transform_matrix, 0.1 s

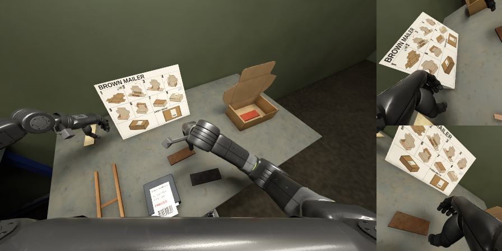R 356 3 128, 0 -1 -100, 96 26 -1, 63, tips 15 8 125, 21 85 126, 4 86 125, -13 85 122, -27 88 109. L 396 403 128, 0 0 -100, -88 47 0, 29, tips 15 -25 124, 21 -69 126, 4 -69 125, -12 -69 122, -27 -72 110. Base. Head 0 52. Camera 77 5 617, 60 0 -80, 0 -100 0
right matrix: -0.263 0.965 -0.004 0.356 0.965 0.263 -0.006 0.003 -0.004 -0.005 -1.000 0.128; gripper: 0.063; thumb: 0.015 0.008 0.125; index: 0.021 0.085 0.126; middle: 0.004 0.086 0.125; ring: -0.013 0.085 0.122; little: -0.027 0.088 0.109
left matrix: -0.470 -0.883 -0.003 0.396 -0.883 0.470 -0.001 0.403 0.002 0.003 -1.000 0.128; gripper: 0.029; thumb: 0.015 -0.025 0.124; index: 0.021 -0.069 0.126; middle: 0.004 -0.069 0.125; ring: -0.012 -0.069 0.122; little: -0.027 -0.072 0.110
base: 0.000 0.000 0.000
head: 0.000 0.908

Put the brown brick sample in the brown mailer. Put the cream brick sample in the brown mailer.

right matrix: -0.263 0.965 -0.004 0.356 0.965 0.263 -0.005 0.002 -0.003 -0.005 -1.000 0.128; ring: -0.013 0.086 0.122
left matrix: -0.470 -0.882 -0.003 0.396 -0.882 0.470 0.000 0.402 0.001 0.003 -1.000 0.129; gripper: 0.030; thumb: 0.015 -0.024 0.125; index: 0.021 -0.070 0.125
base: -0.005 0.027 -0.019
head: -0.002 0.907
